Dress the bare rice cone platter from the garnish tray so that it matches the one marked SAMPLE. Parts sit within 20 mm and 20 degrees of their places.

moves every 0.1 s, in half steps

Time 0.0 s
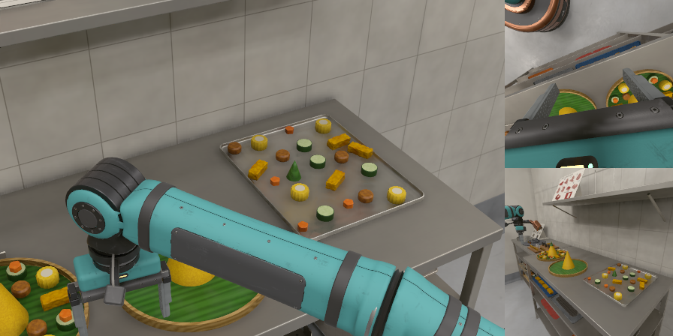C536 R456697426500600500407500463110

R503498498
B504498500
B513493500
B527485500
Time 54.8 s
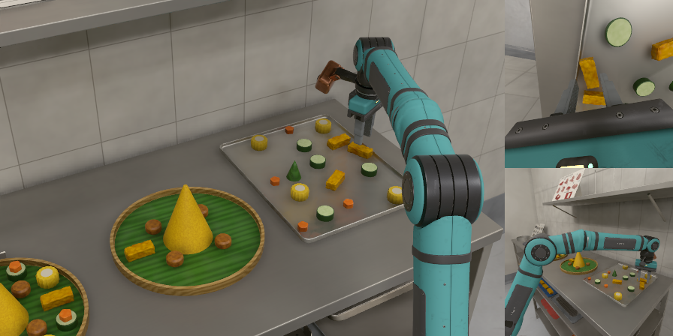C536 R574743621499600500440499420038

hold
R498498497
hold
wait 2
R498496497
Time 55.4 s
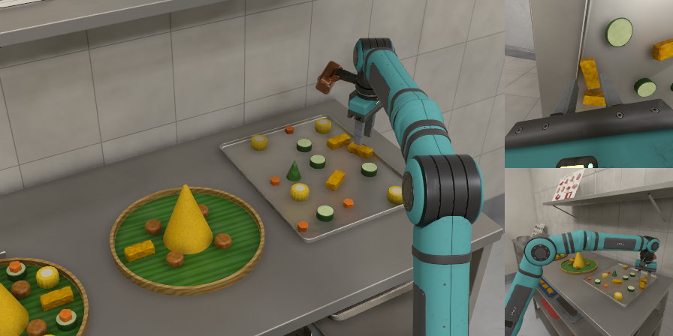C536 R574744621500600500440500420038

R495496496
hold
hold
hold
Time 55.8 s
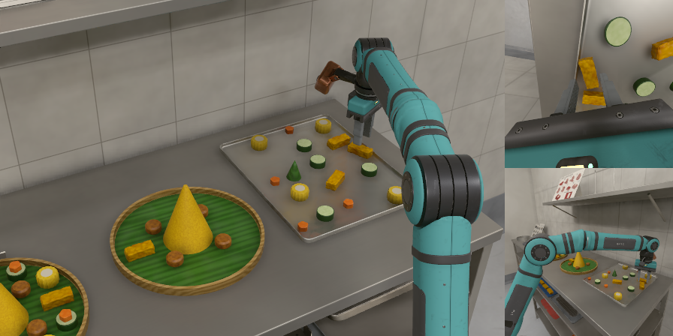C536 R573744621500600500440500420038

R499510496500498500500
R498522494500496500500
R498530494500494500500
R499530496500496500497
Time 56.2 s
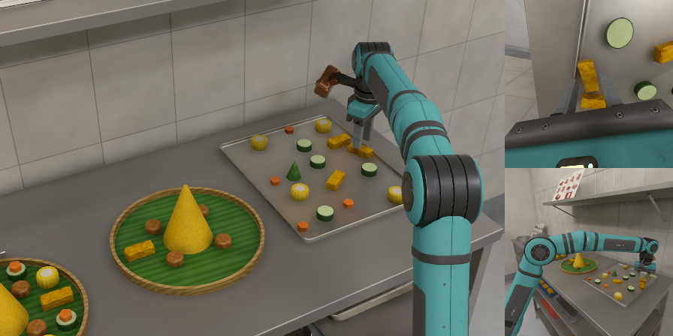C536 R573747620500600500442499419038

R500522497
R500516497500500500497
R499506498
R499500498502500499497
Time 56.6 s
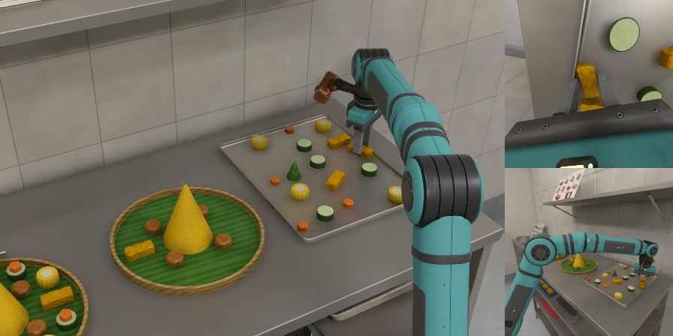C536 R573750620499600500442499418032

R499498498
R499498498500500500497
hold
R499496498500500500497
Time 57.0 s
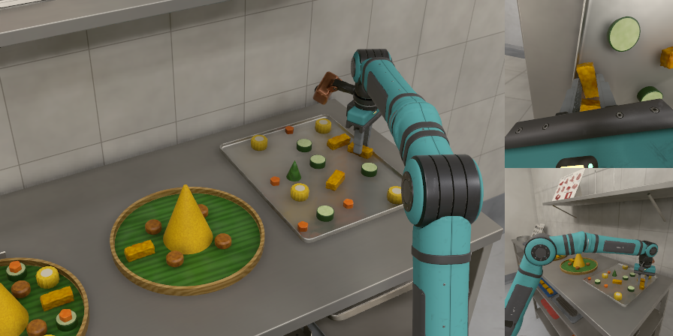C536 R573751620500600500442499418026

hold
hold
hold
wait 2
R498478497
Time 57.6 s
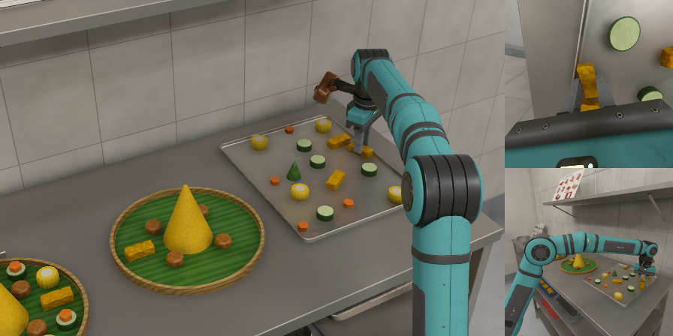C536 R573750621500600500442500418025

R495458496500502500500
R477434492500506500500
R454424484500508500500
R418432476500510500500
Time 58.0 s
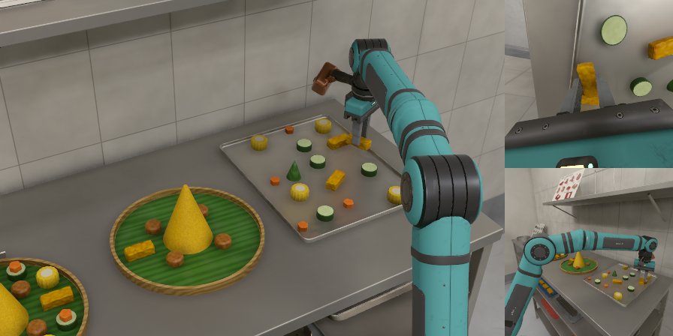C536 R570742620500600500440500420025

R389448468500512500500
R368468463500512500500
R363480459500512500500
R364486457500512500500
